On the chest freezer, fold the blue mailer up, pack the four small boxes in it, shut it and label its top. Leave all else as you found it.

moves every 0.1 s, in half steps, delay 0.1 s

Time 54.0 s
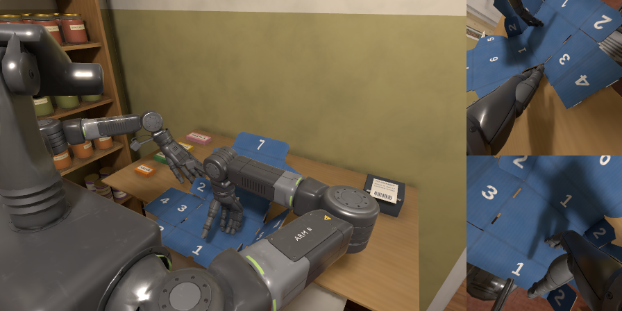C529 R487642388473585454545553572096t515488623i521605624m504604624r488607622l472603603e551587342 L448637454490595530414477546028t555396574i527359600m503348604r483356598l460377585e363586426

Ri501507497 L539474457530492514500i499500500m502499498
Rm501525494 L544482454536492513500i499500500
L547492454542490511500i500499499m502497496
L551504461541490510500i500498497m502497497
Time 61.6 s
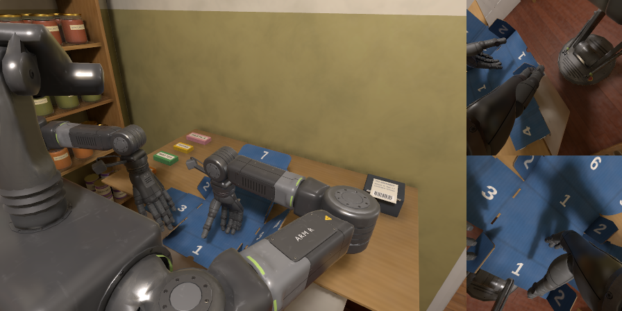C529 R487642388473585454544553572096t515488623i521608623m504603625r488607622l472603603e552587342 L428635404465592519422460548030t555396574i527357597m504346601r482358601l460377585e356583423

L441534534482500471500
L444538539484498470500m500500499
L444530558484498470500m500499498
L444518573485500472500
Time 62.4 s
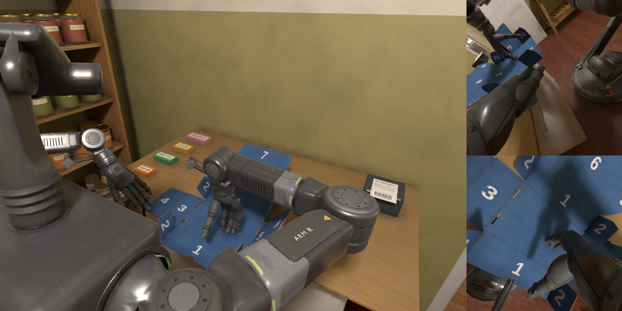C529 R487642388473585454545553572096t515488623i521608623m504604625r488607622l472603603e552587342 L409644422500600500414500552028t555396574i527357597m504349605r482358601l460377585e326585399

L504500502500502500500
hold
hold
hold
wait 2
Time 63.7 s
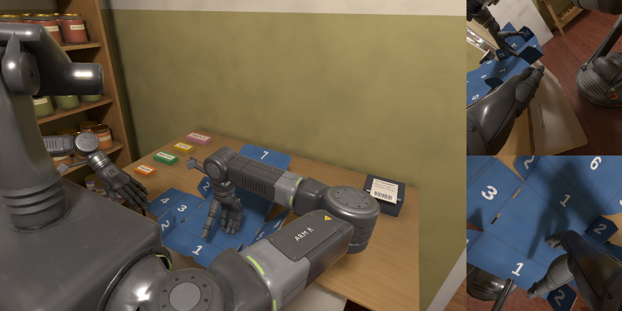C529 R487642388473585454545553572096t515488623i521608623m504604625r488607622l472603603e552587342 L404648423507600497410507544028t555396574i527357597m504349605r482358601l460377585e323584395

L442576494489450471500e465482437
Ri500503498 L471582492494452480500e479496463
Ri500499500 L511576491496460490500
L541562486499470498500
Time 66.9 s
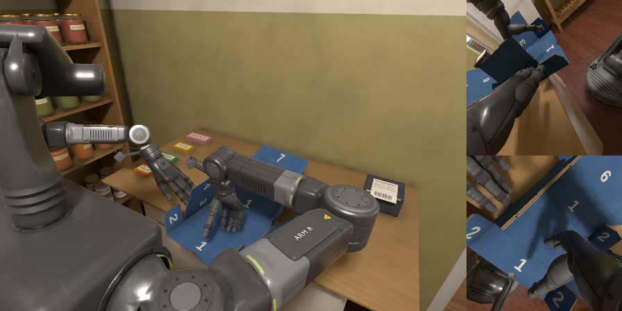C529 R488641389474586455546552572096t515488623i521601626m506606625r488607622l472603603e552586342 L443643429497600501414497552031t555396574i527356596m504344597r482358601l460377585e353583422

Rm500513499 L496504505498500497500i500501501m499501501
Rm500513499 L485512510494500490500m499502503
L469522519489500483500m500502503
Rm499513499 L458532526485500476500
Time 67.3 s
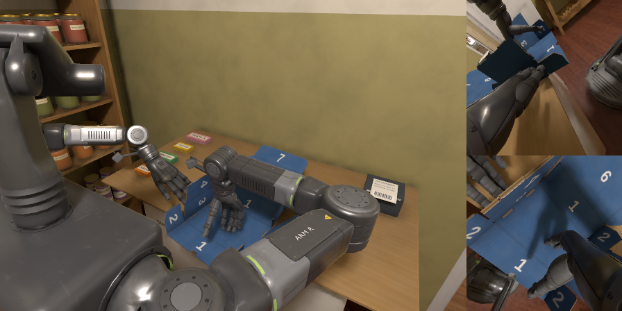C529 R488641389474586456545552573096t515488623i521601626m505606625r488607622l472603603e552586342 L441644430502600498414503552030t555396574i527357597m503345599r482358601l460377585e351585421

L451538531483500473500
L450542529485500476500m501500501
L448546511489500483500
Rm499513499 L444550483494500490500m500501501
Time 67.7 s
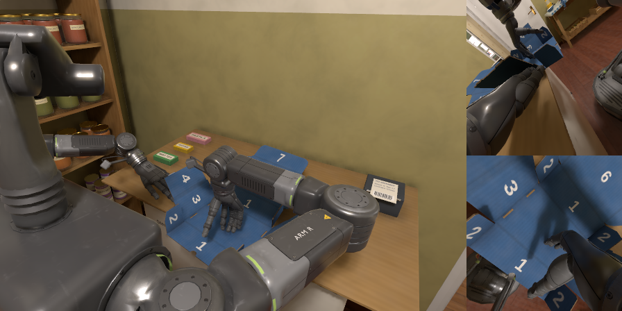C529 R488641389474586456545552573096t515488623i521601626m504607625r488607622l472603603e552586342 L433650435517598489416520551030t555396574i527357597m504346601r482358601l460377585e344591416

L441544452e448500459
Rm499513498 L444530429e441486452
L449518414e441482447
L452512408500500500500e441478443
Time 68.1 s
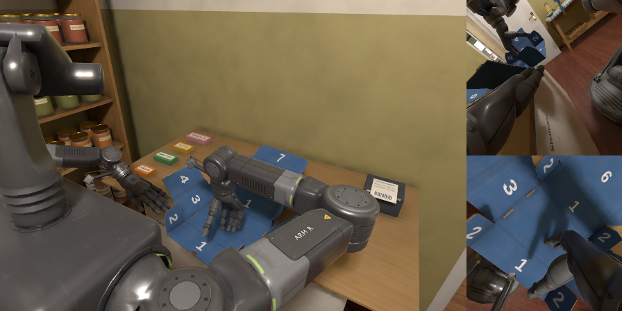C529 R488641389473586456545552573096t515488623i521601626m504607625r488607622l472603603e552586342 L421659425522597487417526550029t555396574i527357597m504347602r482358601l460377585e335592409

Rm499512499 L460508417
L469504435
L482502460
L493500481
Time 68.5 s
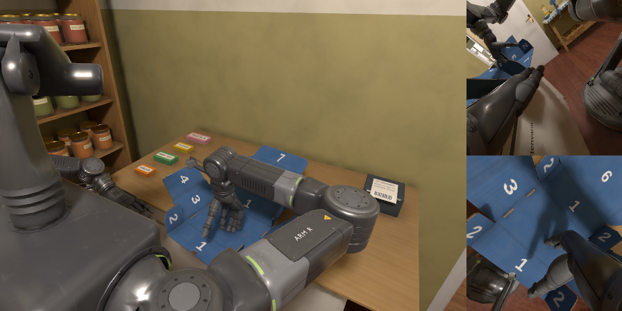C529 R488641389473586456545552573096t515488623i521601626m504608624r488607622l472603603e552586342 L413661410522597487417526550029t555396574i527357597m504347602r482358601l460377585e325588399

Rm499511500
hold
hold
Rm498511500
hold
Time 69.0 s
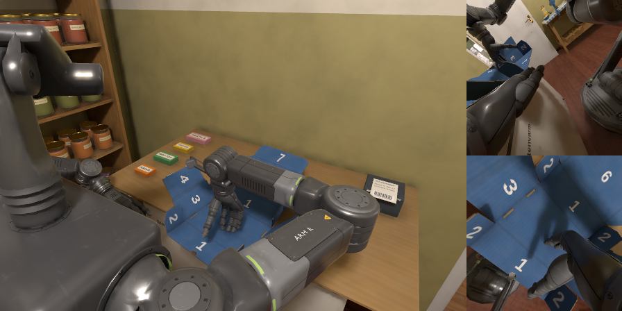C529 R488641389473586456545552573096t515488623i521601626m504607625r488607622l472603603e552586342 L412661409522597486417526550029t555396574i527357597m504347602r482358601l460377585e324587397

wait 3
Rm499511500
hold
L506502501
L513516501500498500500
L524534504499496498500
Rm498510500 L538558507498492497500
Rm498510499 L547572508498490497500
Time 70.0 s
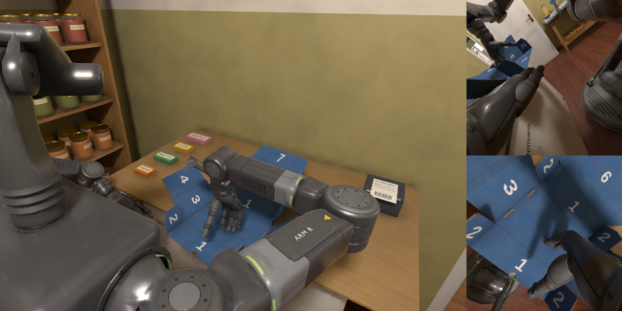C529 R488641389473586456545552573096t515488623i521602626m504607625r488607622l472603603e552586342 L414664409523596486417526549029t555396574i527357597m504347602r482358601l460377585e325589399

L557562497498490497500
L567540482
L571518467
L575504458500498500500e539516532
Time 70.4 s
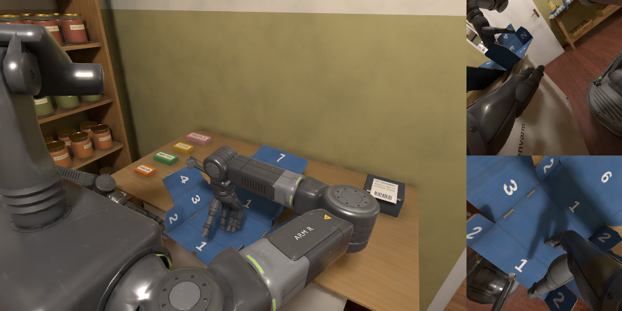C529 R488641389473586456545552573096t515488623i521602626m504606625r488607622l472603603e552586342 L425675409526596486415529543029t555396574i527357597m504347602r482358601l460377585e333596406

Rm499510500 L573496459e542510533
L566490461500500500500e541506531
L540476470500504500500e521494518
L513460480498506501500
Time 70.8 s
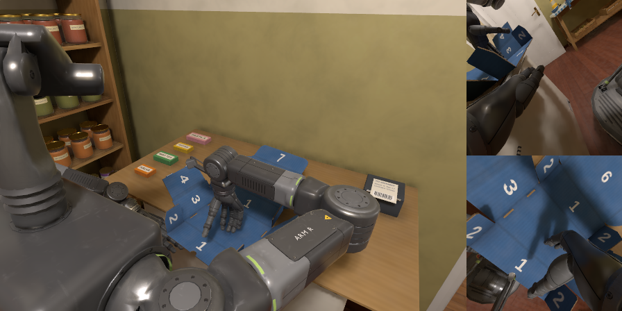C529 R488641389473586456545552573096t515488623i521602626m504607625r488607622l472603603e552586342 L438676401526596486414529543029t555396574i527357597m504347602r482358601l460377585e341598412

L495448489495506508500
L491446489493508511500
L493442493492508517500
L495440496492508517500
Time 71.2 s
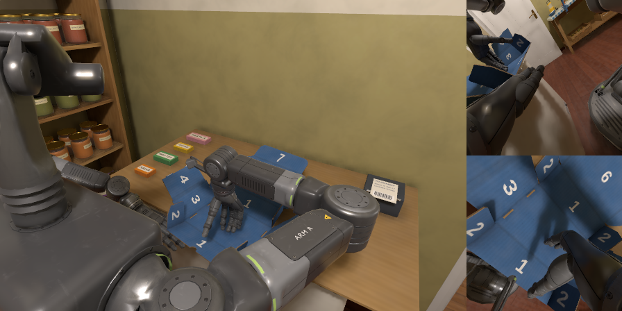C529 R488641389473586456545552573096t515488623i521602626m504606625r488607622l472603603e552586342 L439667398521596483415526545029t555396574i527357597m504348603r482358601l460377585e341594413

L500438500493508519500m501498498
Rm499512499 L505436504493506516500
L512436511495504515500l499493493e520468516
L519438519496504512500m500501501l499492491
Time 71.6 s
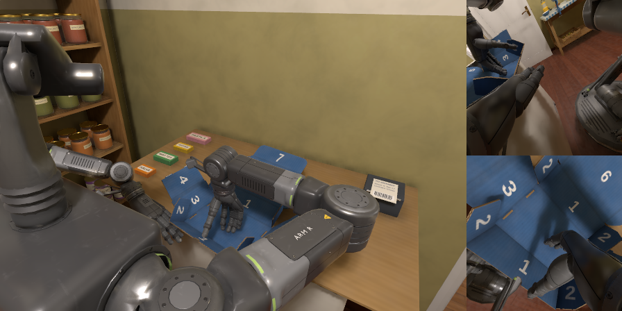C529 R488641389473585455545552573096t515488623i521602626m503605625r488607622l472603603e552586342 L436658397506597476414517548030t555396574i527357597m505346601r482358601l461383592e343590415

Rm500513499 L526440524497504511500l499492491
L529446527496504509500l498493491
L520464521497502507500l497495493
Ll496496494
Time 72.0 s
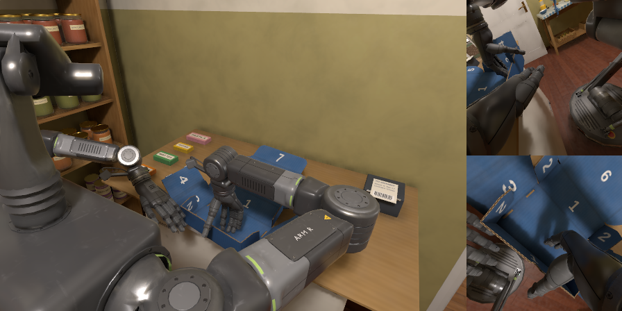C529 R488641389473585455545552573096t515488623i521602626m504606625r488607622l472603603e552586342 L439647400496596473414511550029t555396574i527357597m505347602r482358601l463377585e348584419

Ll496498497
Ll496499498
Ll496500499
L506498506l496500499
Ll496500499
